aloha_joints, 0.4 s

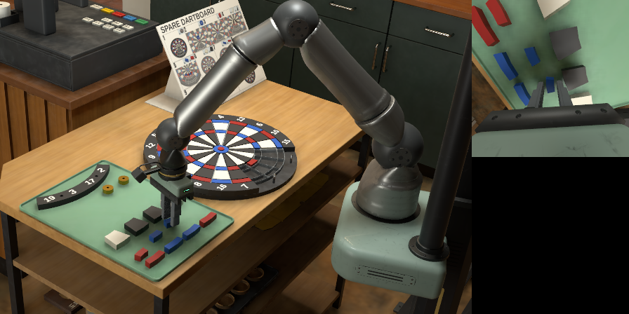R joints -12 39 9 104 -10 38 -28, 528 167 28, 0 0 -100, 82 -57 0, 25. Torso joints 489. Base. Camera 75 1518 1029, 19 -84 -50, -96 -26 7
[-0.203, 0.676, 0.165, 1.816, -0.168, 0.661, -0.495, 0.23, 0.489, 0.000, 0.000, 0.000]

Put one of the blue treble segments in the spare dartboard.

[-0.201, 0.667, 0.167, 1.817, -0.167, 0.669, -0.496, 0.00, 0.489, 0.000, 0.000, 0.000]
